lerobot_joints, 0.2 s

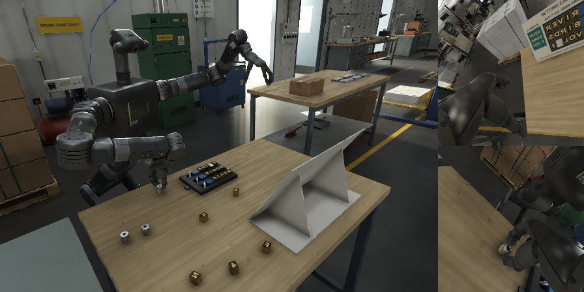R joints 93 47 -100 105 121 -93 -112, 339 -199 40, 0 0 -100, -98 21 0, 28, tips 15 25 124, 24 68 125, 6 68 125, -10 40 66, -22 39 60. L joints 105 52 -56 86 73 -100 27, 540 339 356, 0 0 -100, -100 1 0, 96, tips 15 12 123, 21 -106 124, 4 -106 125, -13 -107 122, -28 -104 102. Torso joints 244. Base. Camera 980 -852 612, -44 79 -42, 88 47 -4
{"right_j1.pos": 93.4, "right_j2.pos": 47.1, "right_j3.pos": -100.2, "right_j4.pos": 105.2, "right_j5.pos": 120.9, "right_j6.pos": -92.8, "right_j7.pos": -111.8, "right_grip.pos": 29, "right_thumb_x.pos": 15.2, "right_thumb_y.pos": 24.8, "right_thumb_z.pos": 124.3, "right_index_x.pos": 23.6, "right_index_y.pos": 67.7, "right_index_z.pos": 125.4, "right_middle_x.pos": 6.5, "right_middle_y.pos": 67.7, "right_middle_z.pos": 125.3, "right_ring_x.pos": -9.7, "right_ring_y.pos": 40.4, "right_ring_z.pos": 66.1, "right_little_x.pos": -21.5, "right_little_y.pos": 38.9, "right_little_z.pos": 59.7, "left_j1.pos": 104.6, "left_j2.pos": 52.3, "left_j3.pos": -55.9, "left_j4.pos": 85.8, "left_j5.pos": 72.7, "left_j6.pos": -100.0, "left_j7.pos": 26.5, "left_grip.pos": 100, "left_thumb_x.pos": 15.1, "left_thumb_y.pos": 12.0, "left_thumb_z.pos": 123.1, "left_index_x.pos": 21.1, "left_index_y.pos": -105.7, "left_index_z.pos": 124.2, "left_middle_x.pos": 4.0, "left_middle_y.pos": -106.2, "left_middle_z.pos": 125.3, "left_ring_x.pos": -12.5, "left_ring_y.pos": -106.9, "left_ring_z.pos": 121.5, "left_little_x.pos": -28.1, "left_little_y.pos": -104.4, "left_little_z.pos": 102.2, "t1.pos": 244.5, "forward.pos": 0.0, "left.pos": 0.0, "turn_left.pos": 0.0}

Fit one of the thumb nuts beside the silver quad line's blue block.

{"right_j1.pos": 92.6, "right_j2.pos": 47.0, "right_j3.pos": -100.4, "right_j4.pos": 105.0, "right_j5.pos": 120.1, "right_j6.pos": -92.3, "right_j7.pos": -112.1, "right_grip.pos": 21, "right_thumb_x.pos": 15.2, "right_thumb_y.pos": 27.9, "right_thumb_z.pos": 124.3, "right_index_x.pos": 23.6, "right_index_y.pos": 62.7, "right_index_z.pos": 125.4, "right_middle_x.pos": 6.5, "right_middle_y.pos": 62.7, "right_middle_z.pos": 125.3, "right_ring_x.pos": -10.5, "right_ring_y.pos": 40.5, "right_ring_z.pos": 66.1, "right_little_x.pos": -21.0, "right_little_y.pos": 38.9, "right_little_z.pos": 60.2, "left_j1.pos": 104.6, "left_j2.pos": 52.3, "left_j3.pos": -55.9, "left_j4.pos": 85.8, "left_j5.pos": 72.7, "left_j6.pos": -100.1, "left_j7.pos": 26.5, "left_grip.pos": 100, "left_thumb_x.pos": 15.1, "left_thumb_y.pos": 12.0, "left_thumb_z.pos": 123.1, "left_index_x.pos": 21.1, "left_index_y.pos": -105.7, "left_index_z.pos": 124.2, "left_middle_x.pos": 4.0, "left_middle_y.pos": -106.2, "left_middle_z.pos": 125.3, "left_ring_x.pos": -12.5, "left_ring_y.pos": -106.9, "left_ring_z.pos": 121.5, "left_little_x.pos": -28.1, "left_little_y.pos": -104.4, "left_little_z.pos": 102.2, "t1.pos": 244.5, "forward.pos": 0.1, "left.pos": 0.0, "turn_left.pos": 0.0}
